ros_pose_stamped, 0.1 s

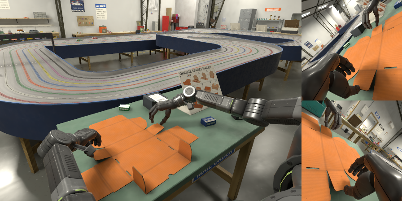R 657 -175 46, 22 30 -93, 54 76 37, 35, tips 14 19 125, 21 69 125, 4 69 126, -12 70 122, -28 72 109. L 660 163 45, 21 -30 -93, -53 77 -37, 35, tips 14 -19 125, 21 -69 126, 4 -69 125, -12 -70 122, -28 -72 109. Base. Camera 64 376 534, 69 -59 -42, -65 -76 1
right_pose: {position: {x: 0.6572, y: -0.1752, z: 0.0455}, orientation: {x: 0.299, y: 0.935, z: 0.179, w: 0.062}}
right_gripper: {position: 0.0346}
right_thumb: {thumb_x: 0.0136, thumb_y: 0.0194, thumb_z: 0.1249}
right_index: {index_x: 0.0210, index_y: 0.0689, index_z: 0.1253}
right_middle: {middle_x: 0.0041, middle_y: 0.0691, middle_z: 0.1256}
right_ring: {ring_x: -0.0124, ring_y: 0.0699, ring_z: 0.1217}
right_little: {little_x: -0.0276, little_y: 0.0723, little_z: 0.1089}
left_pose: {position: {x: 0.6602, y: 0.1627, z: 0.0454}, orientation: {x: -0.291, y: 0.938, z: -0.179, w: 0.059}}
left_gripper: {position: 0.0347}
left_thumb: {thumb_x: 0.0137, thumb_y: -0.0194, thumb_z: 0.1253}
left_index: {index_x: 0.0210, index_y: -0.0692, index_z: 0.1256}
left_middle: {middle_x: 0.0041, middle_y: -0.0690, middle_z: 0.1253}
left_ring: {ring_x: -0.0124, ring_y: -0.0698, ring_z: 0.1216}
left_little: {little_x: -0.0276, little_y: -0.0723, little_z: 0.1089}
base: {forward: 0.0000, left: 0.0000, turn_left: 0.000}

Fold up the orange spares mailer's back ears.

right_pose: {position: {x: 0.6559, y: -0.1643, z: 0.0649}, orientation: {x: 0.297, y: 0.927, z: 0.217, w: 0.072}}
right_gripper: {position: 0.0197}
right_thumb: {thumb_x: 0.0192, thumb_y: 0.0290, thumb_z: 0.1239}
right_index: {index_x: 0.0209, index_y: 0.0690, index_z: 0.1254}
right_middle: {middle_x: 0.0041, middle_y: 0.0693, middle_z: 0.1256}
right_little: {little_x: -0.0275, little_y: 0.0722, little_z: 0.1089}
left_pose: {position: {x: 0.6581, y: 0.1512, z: 0.0644}, orientation: {x: -0.287, y: 0.930, z: -0.221, w: 0.068}}
left_gripper: {position: 0.0195}
left_thumb: {thumb_x: 0.0192, thumb_y: -0.0298, thumb_z: 0.1234}
left_index: {index_x: 0.0210, index_y: -0.0694, index_z: 0.1256}
left_middle: {middle_x: 0.0041, middle_y: -0.0692, middle_z: 0.1254}
left_little: {little_x: -0.0275, little_y: -0.0722, little_z: 0.1089}
base: {forward: 0.0000, left: 0.0001, turn_left: 0.000}
